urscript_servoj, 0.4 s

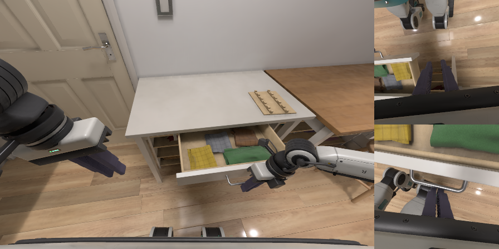R joints 72 72 -103 126 -101 60 46, 295 -236 711, -8 25 -97, 12 -96 -26, 5. L joints 110 68 -93 143 108 -83 83, 278 191 932, 3 -18 -98, -14 97 -18, 22. Torso joints 292. Base. Head 0 48. Camera 148 0 1259, 67 0 -74, 0 -100 0
servoj([1.2510, 1.2521, -1.8056, 2.1948, -1.7595, 1.0388, 0.7998]) # right
rq_move(246) # right
servoj([1.9160, 1.1859, -1.6148, 2.4892, 1.8906, -1.4571, 1.4480]) # left
rq_move(210) # left
set_torso([0.292])
set_base([0.000, 0.000, 0.0000])
set_head([0.0024, 0.8390])

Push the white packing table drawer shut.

servoj([1.2617, 1.1783, -1.7699, 2.0960, -1.7322, 1.0399, 0.7764]) # right
rq_move(240) # right
servoj([1.9153, 1.1844, -1.6153, 2.4867, 1.8907, -1.4571, 1.4468]) # left
set_base([0.000, 0.000, -0.0003])
